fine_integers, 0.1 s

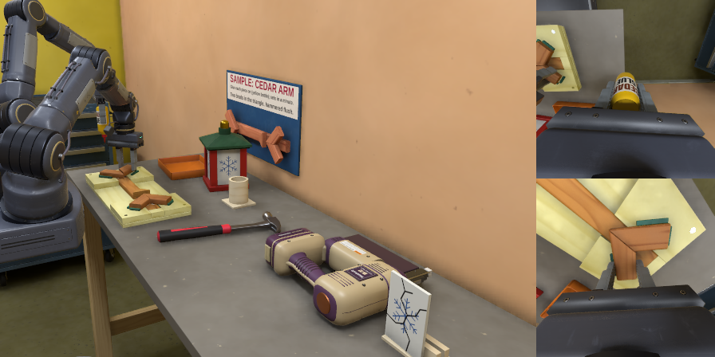R 391 267 916, 0 0 -100, -72 70 0, 37. L 371 505 1041, 0 0 -100, 10 100 0, 40. Base. Camera -37 -1391 1411, 49 82 -31, 86 -51 1
39088,26680,91579,12197,-28951,4,3708,37065,50467,104131,-1537,-31330,3,4023,0,0,0

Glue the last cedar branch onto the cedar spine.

39007,26657,91092,12128,-28944,-28,3106,37055,50450,104188,-1536,-31336,-6,3644,-7,6,0
